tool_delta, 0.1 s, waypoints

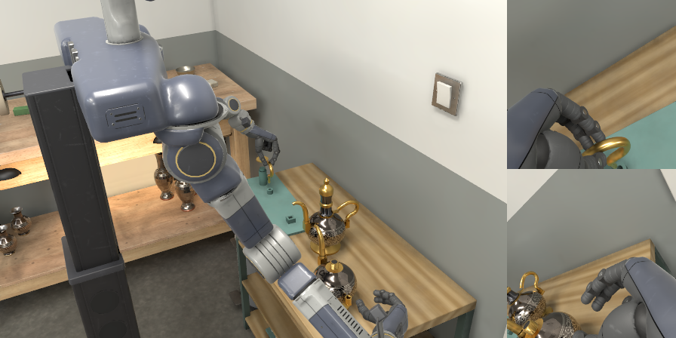R 217 827 846, -37 26 89, 93 1 38, 30, tips 15 24 125, 24 69 126, 6 69 125, -10 40 66, -22 39 60. L 6 832 1534, 7 98 -20, -95 0 -33, 7, tips 15 -35 124, 24 -57 126, 6 -57 125, -10 -41 57, -22 -41 52. Base. Camera 969, -3 49 87, 100 6 0

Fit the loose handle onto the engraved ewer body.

R500499499500499500501t500500500i500500500m500500500r500499500l501500501 L505500478500500500493t502484494i498508497m500506497r500499499l501500500 B499501500
